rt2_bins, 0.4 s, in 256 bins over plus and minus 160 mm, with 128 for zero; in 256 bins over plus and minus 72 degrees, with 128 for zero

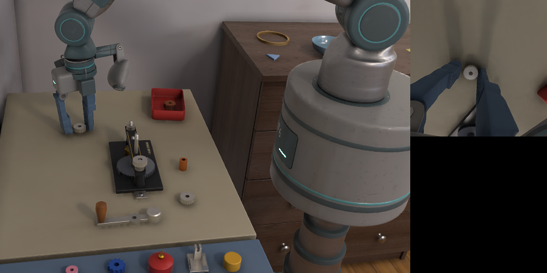R 622 -70 17, -6 -3 -100, -91 -42 7, 36. Base. Camera 523 991 652, -15 -84 -52, -99 11 10

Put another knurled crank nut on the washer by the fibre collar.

0 129 128 125 128 128 128 202 128 128 128
